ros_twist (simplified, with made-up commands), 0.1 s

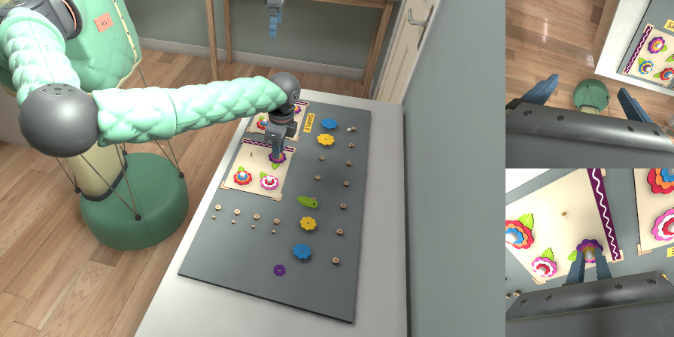R 758 -269 43, 0 0 -100, 19 98 0, 19. L 668 177 208, 0 0 -100, 0 -100 0, 110. Camera 839 -1006 739, -14 68 -72, 98 21 0

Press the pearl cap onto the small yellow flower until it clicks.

right_twist: {linear: {x: -0.001, y: 0.001, z: 0.020}, angular: {x: 0.00, y: 0.00, z: 0.00}}
right_gripper: {position: 0.028}
left_twist: {linear: {x: 0.000, y: 0.000, z: 0.000}, angular: {x: 0.00, y: 0.00, z: 0.00}}
left_gripper: {position: 0.110}
